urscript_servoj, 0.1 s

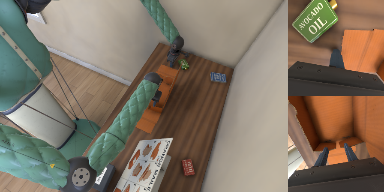R joints 61 -3 -94 85 61 -85 -3, 572 328 940, 0 0 -100, 100 7 0, 50. L joints 37 81 -74 91 80 -54 7, 558 727 873, 0 0 -100, -10 -100 0, 0. Torso joints 924. Base. Camera 748 -140 1801, -22 48 -85, 88 46 3
servoj([1.0636, -0.0560, -1.6451, 1.4885, 1.0629, -1.4894, -0.0535]) # right
rq_move(139) # right
servoj([0.6531, 1.4136, -1.2905, 1.5928, 1.3970, -0.9437, 0.1183]) # left
rq_move(255) # left
set_torso([0.924])
set_base([0.000, 0.000, 0.0000])

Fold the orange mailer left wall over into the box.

servoj([1.0586, -0.0557, -1.6482, 1.4793, 1.0606, -1.4805, -0.0606]) # right
rq_move(136) # right
servoj([0.6494, 1.4096, -1.2910, 1.6002, 1.3808, -0.9364, 0.1322]) # left
set_base([0.000, 0.000, -0.0001])
